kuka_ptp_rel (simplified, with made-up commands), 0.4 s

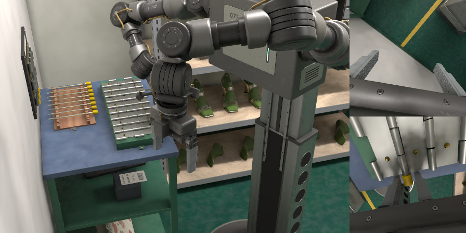R joints 36 71 -96 133 -50 -48 -20, 185 -377 44, 0 0 -100, -44 -90 0, 27. L joints 121 14 -123 79 -72 34 151, 600 186 414, 0 0 -100, 0 100 0, 110. Torso joints 882. Base. Camera 1184 882 1105, -54 -64 -54, -75 66 -2

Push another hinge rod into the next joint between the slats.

R: PTP_REL {A1 2.74, A2 2.78, A3 0.86, A4 3.13, A5 -4.17, A6 2.06, A7 2.86}
L: PTP_REL {A1 0.05, A2 0.07, A3 0.06, A4 0.17, A5 -0.01, A6 -0.06, A7 0.10}
